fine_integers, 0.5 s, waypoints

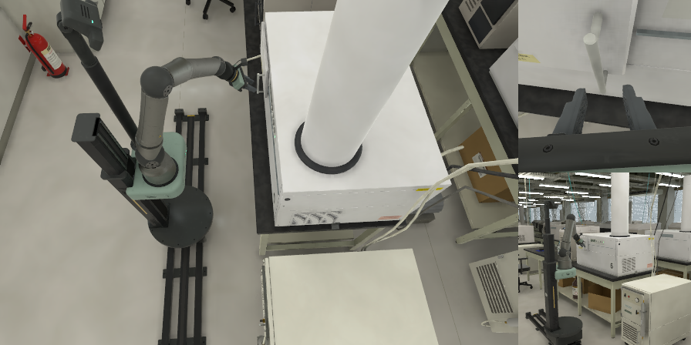R 478 344 1040, 67 15 -72, 22 -98 0, 40. Base. Camera 432 -654 2174, 4 43 -90, 100 -5 2
47768,34375,104004,-28278,-3130,-11296,4005,0,0,0

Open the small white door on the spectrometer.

50229,35061,104018,-28679,-2596,-10767,4005,4,10,0
